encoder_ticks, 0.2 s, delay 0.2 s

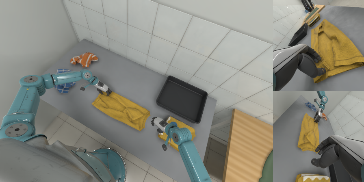R joints 78 48 -81 101 90 -52 -23, 493 -142 913, 0 0 -100, 34 94 0, 27, tips 16 25 124, 21 68 126, 4 68 125. L joints 62 60 -78 80 111 -47 -64, 494 318 803, 0 0 -100, -41 91 0, 31, tips 15 -24 124, 21 -70 125, 4 -70 125. Torso joints 301. Base. Camera 249 -99 1692, 42 23 -88, 60 -80 7
2939,2597,1122,3195,3073,1459,1783,27,16,25,124,21,68,126,4,68,125,2758,2727,1165,2957,3316,1513,1315,31,15,-24,124,21,-70,125,4,-70,125,301,0,0,2048

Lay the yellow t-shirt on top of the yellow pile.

2939,2597,1122,3195,3073,1459,1783,28,15,25,124,21,68,126,4,68,125,2755,2733,1170,2954,3323,1507,1304,28,15,-25,125,21,-68,125,4,-69,125,301,0,0,2048
